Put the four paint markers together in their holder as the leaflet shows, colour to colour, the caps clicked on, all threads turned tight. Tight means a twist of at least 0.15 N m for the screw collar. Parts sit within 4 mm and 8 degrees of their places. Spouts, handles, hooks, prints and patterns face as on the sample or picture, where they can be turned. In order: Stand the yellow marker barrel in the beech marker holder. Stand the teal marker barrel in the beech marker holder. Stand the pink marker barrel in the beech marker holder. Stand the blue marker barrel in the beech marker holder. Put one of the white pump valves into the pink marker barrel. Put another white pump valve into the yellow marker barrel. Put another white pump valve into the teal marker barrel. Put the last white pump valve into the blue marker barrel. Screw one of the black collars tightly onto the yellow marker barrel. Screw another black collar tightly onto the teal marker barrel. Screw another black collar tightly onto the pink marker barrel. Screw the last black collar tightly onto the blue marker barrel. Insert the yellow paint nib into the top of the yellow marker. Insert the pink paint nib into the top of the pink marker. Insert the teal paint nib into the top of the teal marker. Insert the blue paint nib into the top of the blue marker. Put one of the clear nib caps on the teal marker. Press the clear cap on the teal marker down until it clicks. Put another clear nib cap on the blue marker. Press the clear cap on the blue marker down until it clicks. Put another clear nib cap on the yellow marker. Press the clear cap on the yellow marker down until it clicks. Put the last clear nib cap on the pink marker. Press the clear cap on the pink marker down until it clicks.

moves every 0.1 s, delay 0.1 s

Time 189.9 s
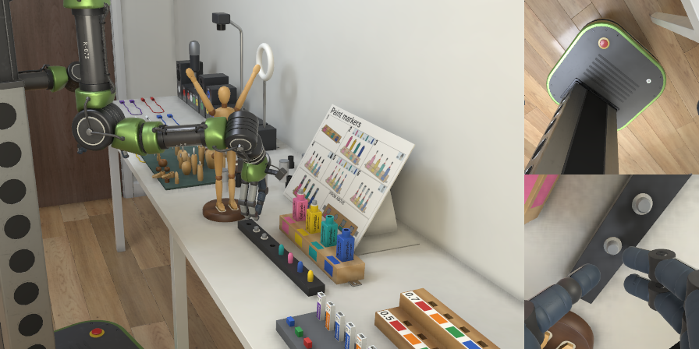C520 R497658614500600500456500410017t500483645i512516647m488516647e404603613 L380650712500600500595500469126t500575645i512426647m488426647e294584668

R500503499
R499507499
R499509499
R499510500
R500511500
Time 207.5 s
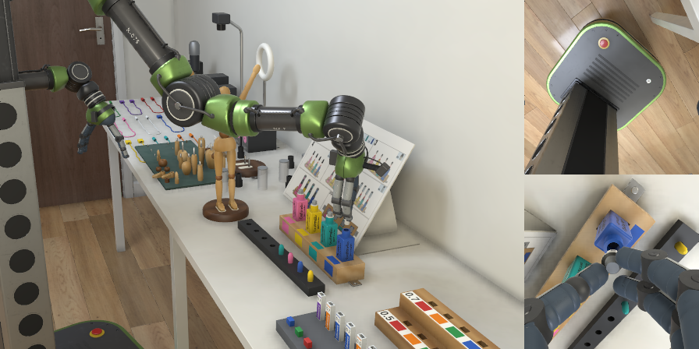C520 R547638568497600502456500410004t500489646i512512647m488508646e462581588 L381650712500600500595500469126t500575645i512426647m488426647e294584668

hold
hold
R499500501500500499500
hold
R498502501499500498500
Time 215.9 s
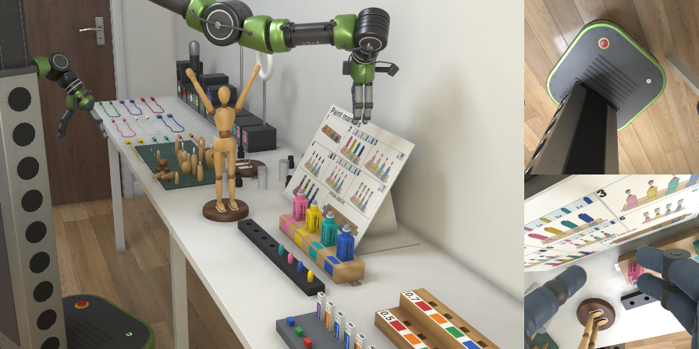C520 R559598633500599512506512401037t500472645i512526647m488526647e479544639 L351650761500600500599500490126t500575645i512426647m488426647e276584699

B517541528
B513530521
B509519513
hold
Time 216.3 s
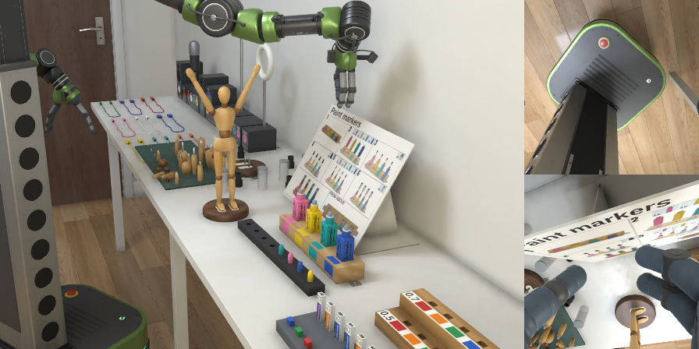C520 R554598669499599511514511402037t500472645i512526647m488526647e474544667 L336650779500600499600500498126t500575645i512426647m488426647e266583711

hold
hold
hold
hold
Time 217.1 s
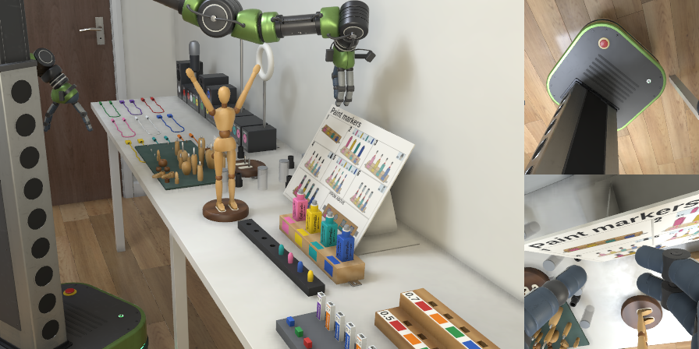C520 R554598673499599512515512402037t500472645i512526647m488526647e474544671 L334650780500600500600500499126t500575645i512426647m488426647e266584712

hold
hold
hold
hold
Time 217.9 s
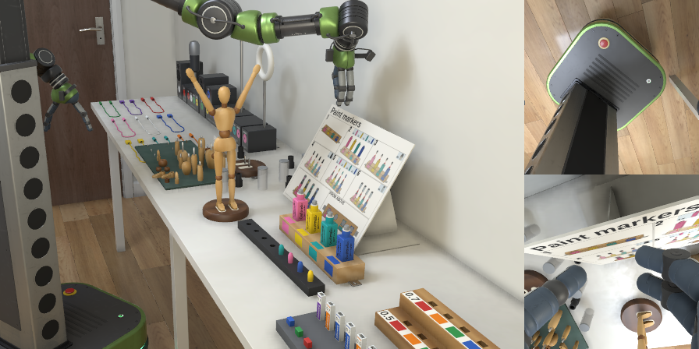C520 R555598674504599510517509402037t500472645i512526647m488526647e472549673 L335650780500600500600500499126t500575645i512426647m488426647e266584712

R505498540492485478500
R502501546491481475500
R500506548490477476500
R498512548489473478500
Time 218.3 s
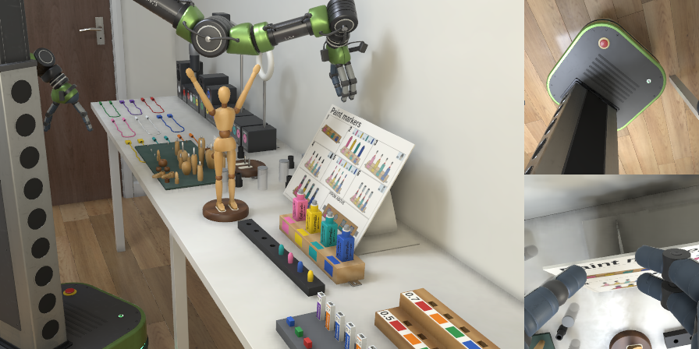C520 R558598687527596504534494406037t500472645i512526647m488526647e465564682 L335650780499600500600501499126t500575645i512426647m488426647e266584712

R497519546487471482500
R495526543486469486500
R492534540485468490500
R489540535484467493500
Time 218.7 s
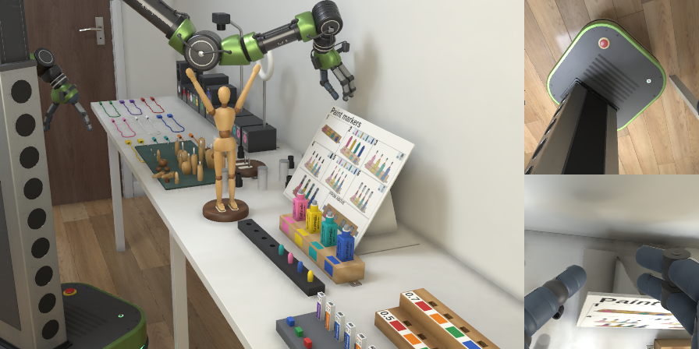C520 R558604702545590502558472424037t500472645i512526647m488526647e459571691 L335650780499600500600501499126t500575645i512426647m488426647e265584712

R485546529484467496500
R482549523484467498500
R479549516485467499500
R477548510485466501500
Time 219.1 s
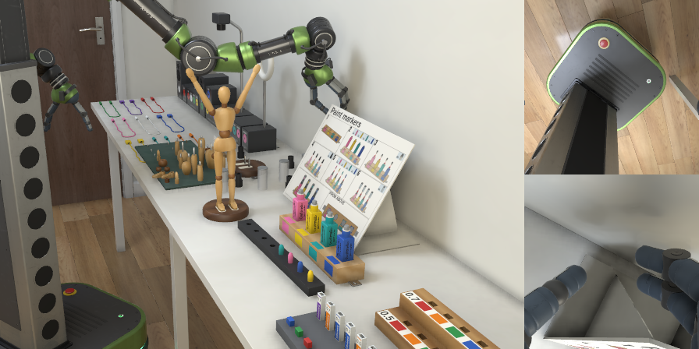C520 R555617710548588503577459451037t500472645i512526647m488526647e456575696 L335650780500600500600500499126t500575645i512426647m488426647e265584712

R475545503486466502500
R475542499486466503500
R474539495487466504500
R474535492488466505500
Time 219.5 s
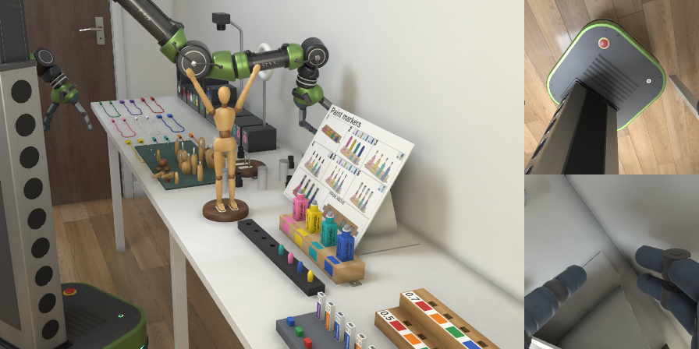C520 R548633713545589506589456490037t500472645i512526647m488526647e452578699 L335650780500600500600500499126t500575645i512426647m488426647e265584712

R472531489489466506500
R472527486489466507500
R470524484489466508500
R470521483490466509500
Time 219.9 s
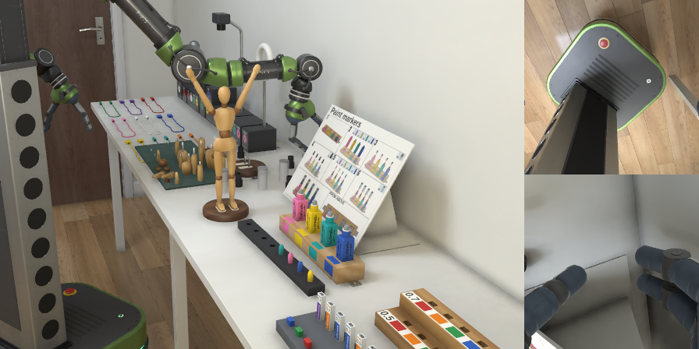C520 R539644710536593510588462530037t500472645i512526647m488526647e448581700 L335650780500600500600500499126t500575645i512426647m488426647e265584712

R469518482490467511500
R468516481491469514500
R470514483491474516500
R474514486492479516500
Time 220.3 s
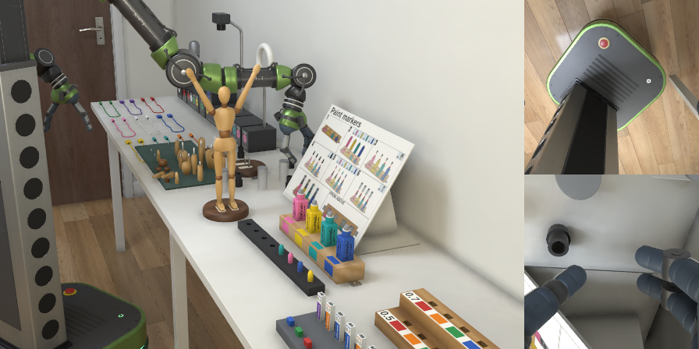C520 R529651704521597511573477564037t500472645i512526647m488526647e445584699 L335650780500600500600500499126t500575645i512426647m488426647e265584712

R482516492494487512500
R490517496496493507500
R495512499
R498506500
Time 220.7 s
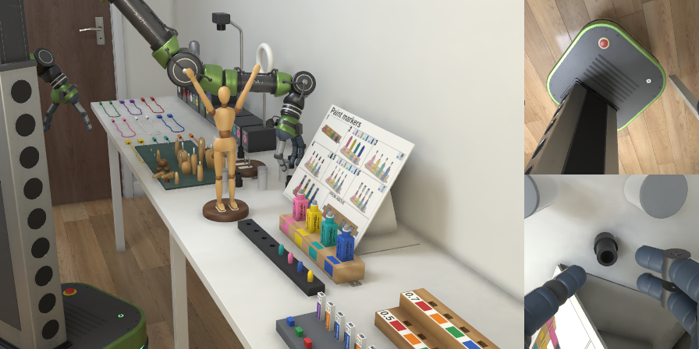C520 R522656701505600506562492578037t500472645i512526647m488526647e446583700 L335650780500600500600500499126t500575645i512426647m488426647e265584712

hold
hold
hold
R499500498
R499501497
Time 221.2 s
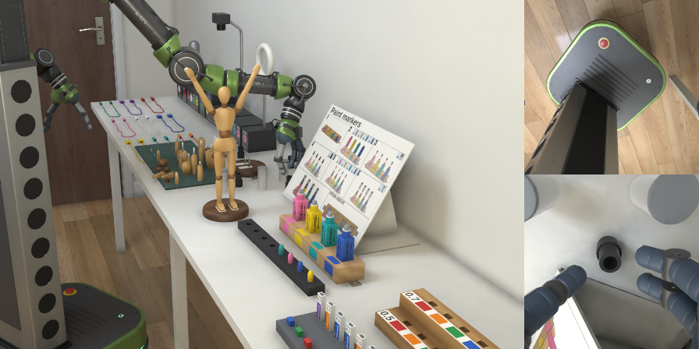C520 R522658701504600505562493578037t500472645i512526647m488526647e447582700 L335650780500600500600500499126t500575645i512426647m488426647e265584712

R500502496
R500504497
R500505497
R499507498
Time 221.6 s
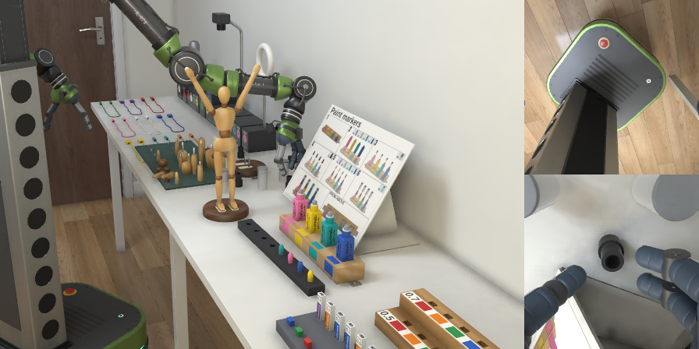C520 R522659700504600505562493578037t500472645i512526647m488526647e447582700 L335650780500600500600500499126t500575645i512426647m488426647e265584712

R499509499
R499511500
R499514500
R499516500
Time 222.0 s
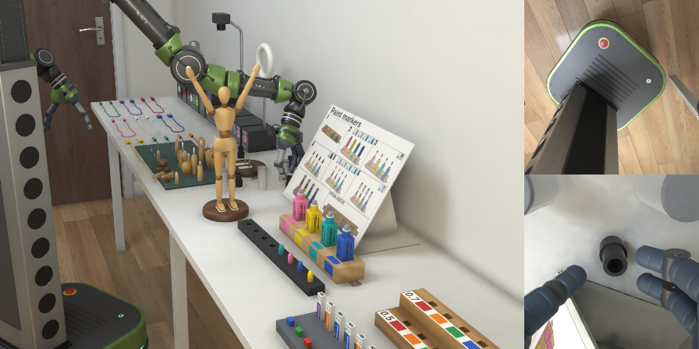C520 R522663699504600505562493578037t500472645i512526647m488526647e449581700 L335650780500600500600500499126t500575645i512426647m488426647e265584712

R498517500
R498515500
R499512500
R499508500
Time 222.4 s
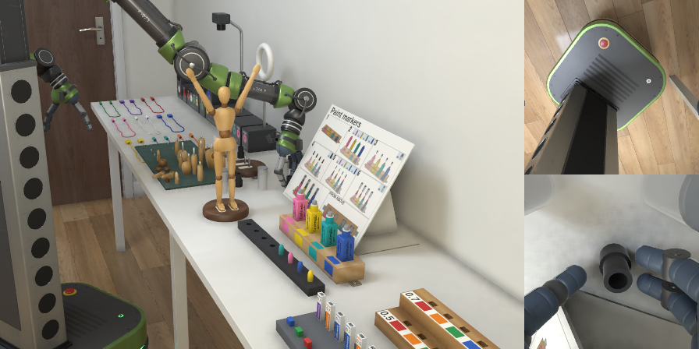C520 R522668699504600505562493578037t500472645i512526647m488526647e451579700 L335650780500600500600500499126t500575645i512426647m488426647e265584712

R499505500
hold
hold
hold
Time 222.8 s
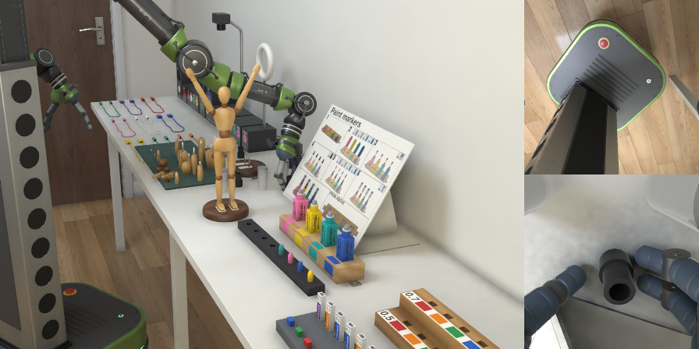C520 R522670699504600505562493578037t500472645i512526647m488526647e453577701 L335650780500600500600500499126t500575645i512426647m488426647e265584712

hold
Rt500507500i500492500m500491500
Rt500511500i500488500m500488500
Rt500511500i500490500m500493500
Rt500503499i500497499m500496499
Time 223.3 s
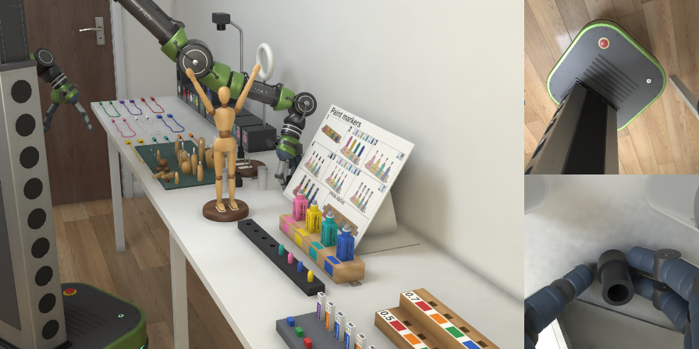C520 R522670699504600505562493578021t500480645i512518647m488518647e453577701 L335650780499600500600501499126t500575645i512426647m488426647e265584712

Rt500507497i500494497m500494497
Rt500511495i500490496m500490496
hold
Rt500508498i500493498m500494499
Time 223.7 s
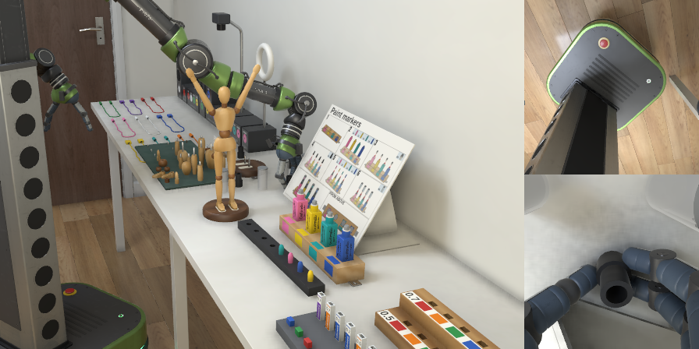C520 R522670699504600505562493578016t500483644i512516646m488515646e453577701 L335650780500600500600500499126t500575645i512426647m488426647e265584712

hold
hold
Rm500494498
hold
